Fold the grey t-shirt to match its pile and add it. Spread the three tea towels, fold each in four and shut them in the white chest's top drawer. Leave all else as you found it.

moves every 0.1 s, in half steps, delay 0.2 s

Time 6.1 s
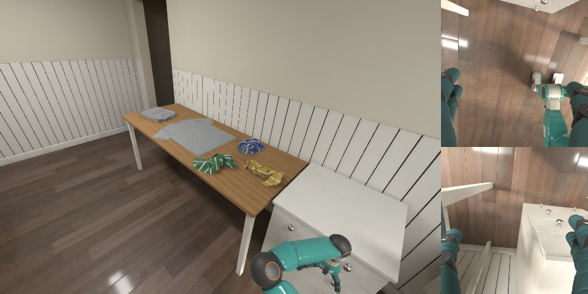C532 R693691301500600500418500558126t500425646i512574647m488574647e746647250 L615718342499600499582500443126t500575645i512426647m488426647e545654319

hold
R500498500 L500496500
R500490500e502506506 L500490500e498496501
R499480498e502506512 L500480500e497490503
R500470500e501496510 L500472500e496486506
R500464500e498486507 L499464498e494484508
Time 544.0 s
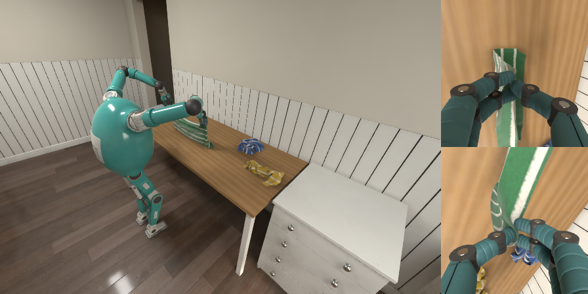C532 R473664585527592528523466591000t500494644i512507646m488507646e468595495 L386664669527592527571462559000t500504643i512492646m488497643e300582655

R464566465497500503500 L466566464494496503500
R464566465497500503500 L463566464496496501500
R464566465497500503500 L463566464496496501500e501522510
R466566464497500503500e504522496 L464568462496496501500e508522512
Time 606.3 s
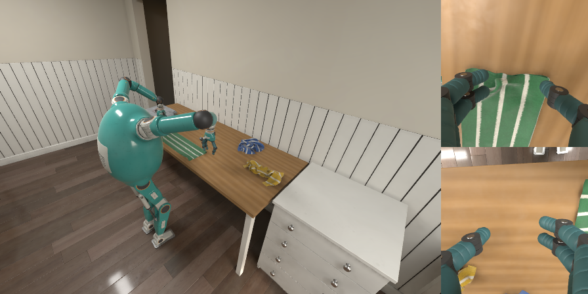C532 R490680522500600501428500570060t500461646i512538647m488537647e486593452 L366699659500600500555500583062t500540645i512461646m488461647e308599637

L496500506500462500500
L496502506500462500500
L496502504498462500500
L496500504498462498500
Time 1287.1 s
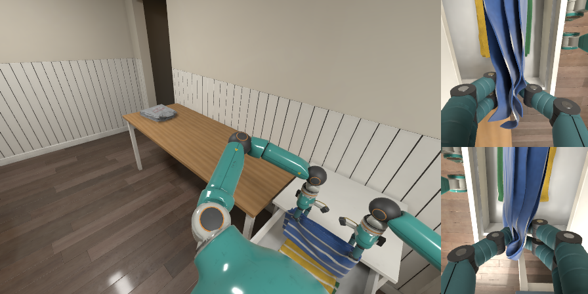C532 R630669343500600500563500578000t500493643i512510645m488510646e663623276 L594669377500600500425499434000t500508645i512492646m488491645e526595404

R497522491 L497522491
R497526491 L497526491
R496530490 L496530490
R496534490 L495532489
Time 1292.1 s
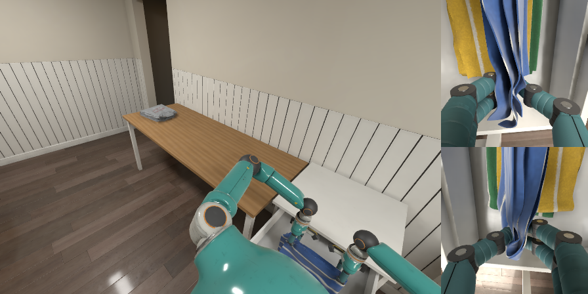C532 R635712342494600494563508577000t500492643i512510645m488510646e660646274 L598712376494600494425492435000t500508645i512492646m488491645e539621404

R507506504499500501500 L507504507499500501500
R507506507499500501500e498494507 L506506509
R507506507499500501500 L506508509499500501500
R508504506 L507506507t500486493
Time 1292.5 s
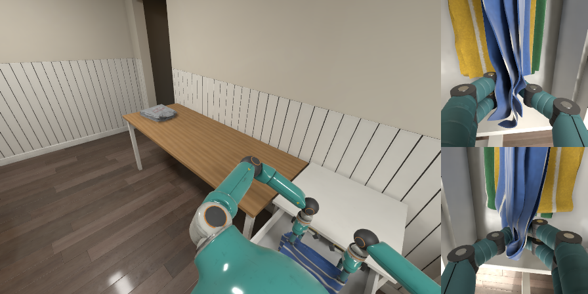C532 R636713343493600493563510577000t500492643i512510645m488510646e660646275 L600713378493600493425490435000t500508645i512492646m488491645e540622403

R507508504499500501500 L507506507499500501500
R506508506499500501500 L507504507499500501500
R506506506499500501500 L506506509
R507506507499500501500 L506506509499500501500
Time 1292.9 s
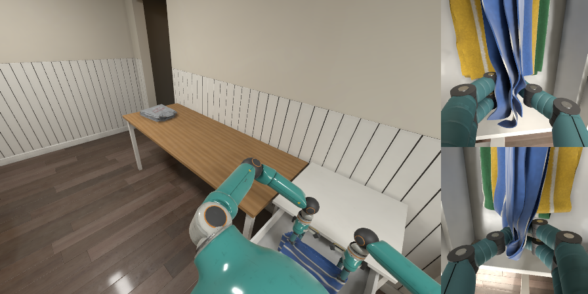C532 R638715345492599492563511577000t500492643i512510645m488510646e659646277 L601715379492599492425489435000t500508645i512492646m488491645e541624402

R507506507 L507506507
R508506506499500501500 L507506507499500501500
R506506506 L507508507
R506506506 L506508506
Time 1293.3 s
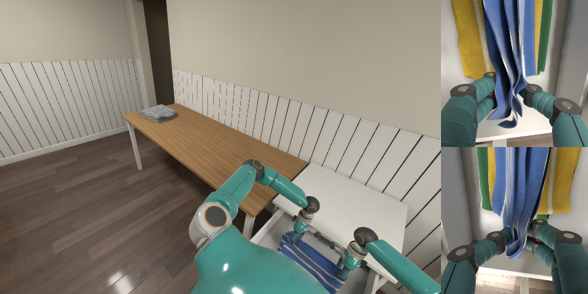C532 R639716346491599491563513577000t500492643i512510645m488510646e658647278 L603716381491599491425488435000t500508645i512492646m488491645e542626402

R506508506499500501500 L506506506499500501500
R508508506 L507506507
R507508504499500501500 L506508509499500501500
R506506506 L504508507
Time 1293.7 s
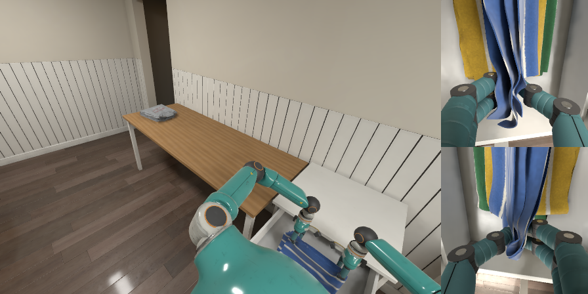C532 R640718348490599490562514577000t500492643i512510645m488510646e657648280 L604718382490599490425486435000t500508645i512492646m488491645e543628400

R506508506499500501500 L504508507
R506508506 L506508506499500501500
R506508506 L506508506
R507508504499500501500 L506508506
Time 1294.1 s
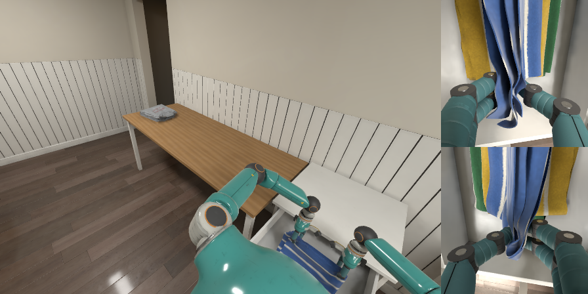C532 R641720349489599489562516577000t500492643i512510645m488510646e656648282 L605719384490599489425485435000t500508645i512492646m488491645e545630400

R506508506 L506508506499500501500
R506508506 L506508506
R506508506 L504508507
R504510504499500501500 L503510506
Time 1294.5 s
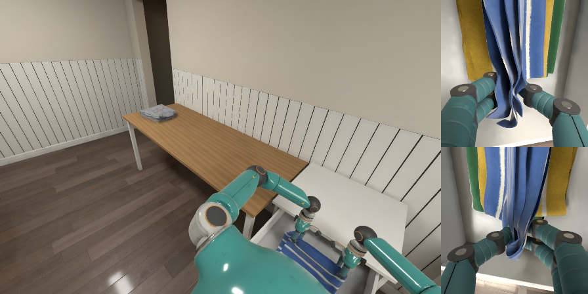C532 R642721350488599488562517577000t500492643i512510645m488510646e655649283 L607721385489599488426484435000t500508645i512492646m488491645e546631399

R504510504 L504510504
R506510503 L506510506499500501500
R504508504 L504508507
R504510504499500501500 L504510504
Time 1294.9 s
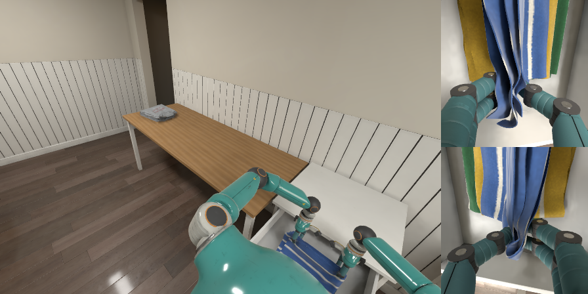C532 R644723351487598487562518576000t500492643i512510645m488510646e654650285 L608723386488599488426483435000t500508645i512492646m488491645e547634397

R506510503 L504510504
R506510503 L503510506499502501500
R504510504 L503508506
R504508504499500501500 L503508503
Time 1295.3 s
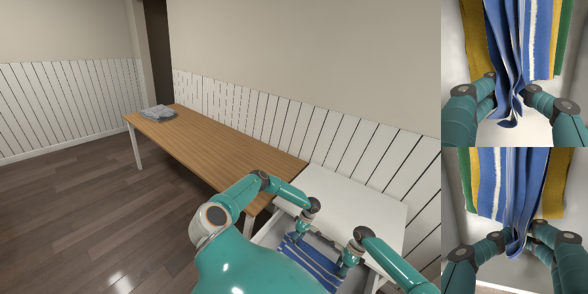C532 R645725352487598487562519576000t500492643i512510645m488510646e653651287 L609725387488598487426482436000t500508645i512492646m488491645e549636396

hold
hold
hold
hold
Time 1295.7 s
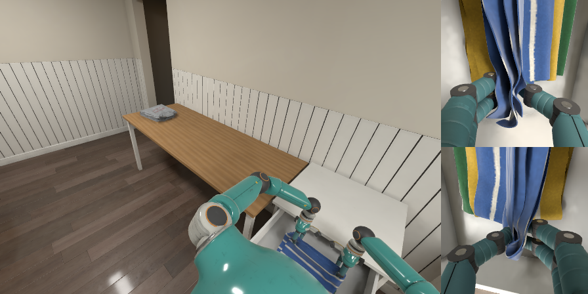C532 R645727353486598486562519576000t500492643i512510645m488510646e652651288 L609727388487598487425481436000t500508645i512492646m488491645e549637395

hold
R501500499
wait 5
R501502501 L500504503499500501500
R503506503 L503508503
R503510503499500501500 L503510503499500501500
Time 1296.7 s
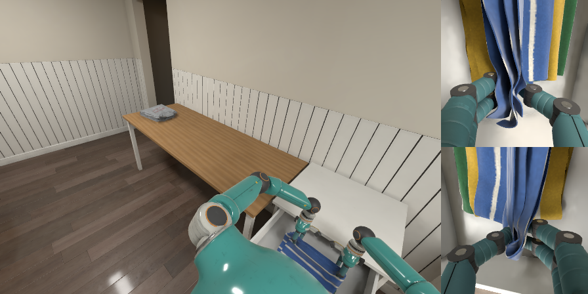C532 R645727353486598486562519576000t500492643i512510645m488510646e652651288 L609727388487598487425481436000t500508645i512492646m488491645e549637395

R503512503 L503510503500500503500
R503510503499500501500 L503512503
R504510501497500500500 L503512503499500501500
R503510503497500500500 L503510503497500503500
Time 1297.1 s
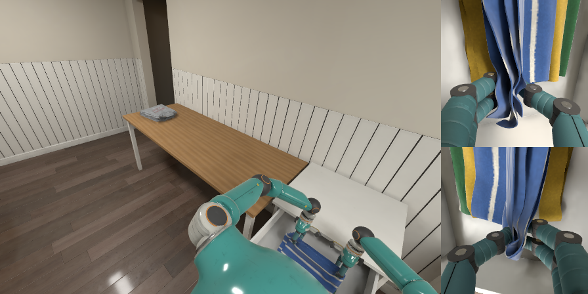C532 R646729354485598485562521576000t500492643i512510645m488510646e650652289 L610729388485598486426480436000t500508645i512492646m488491645e551639393

R503512503499500501500 L501510501
R501512501499500501500 L501512501499498501500
R501510501499500501500 L503512503499498501500
R503510503499500501500 L503512503499500501500
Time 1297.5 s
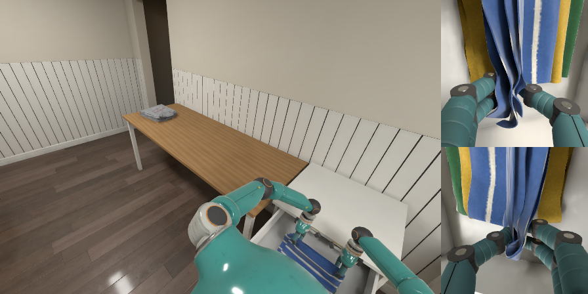C532 R646731354484597484561522576000t500492643i512510645m488510646e648653292 L610732389484597484427477436000t500508645i512492646m488491645e553642391

R503512503499500501500 L503510503499500501500
R501512501 L501510501499500501500
R501510501499500501500 L501512501
R501510501 L500512503
